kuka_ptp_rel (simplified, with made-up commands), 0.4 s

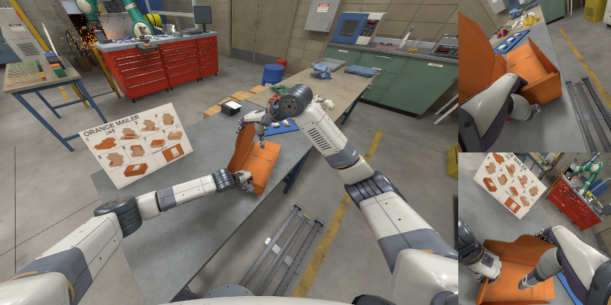R joints 57 32 -39 102 61 -83 5, 589 -104 1082, 6 5 -100, 72 69 8, 96, tips 15 -12 123, 21 106 124, 4 106 125, -12 107 121, -28 103 103. L joints 48 15 -78 86 31 -44 51, 524 -114 823, -6 -29 -96, -86 51 -10, 4, tips 16 -39 123, 22 -58 125, 4 -58 124, -12 -61 121, -28 -59 109. Torso joints 745. Base. Head -2 45. Camera 131 -3 1460, 71 -3 -70, -4 -100 0

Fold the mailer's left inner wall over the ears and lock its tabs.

R: PTP_REL {A1 0.02, A2 -0.04, A3 -0.01, A4 -0.21, A5 0.02, A6 0.06, A7 -0.13}
L: PTP_REL {A1 -2.53, A2 1.11, A3 0.95, A4 -0.36, A5 -2.09, A6 5.82, A7 -0.06}
L: GRIP(0.1)
L: SET_thumb({thumb_x -0.4, thumb_y 3.2, thumb_z 1.1})
L: SET_index({index_x -0.3, index_y -1.1, index_z 0.4})
L: SET_middle({middle_x -0.5, middle_y -1.3, middle_z 0.5})
L: SET_little({little_x 0.1, little_y -0.1, little_z 0.7})
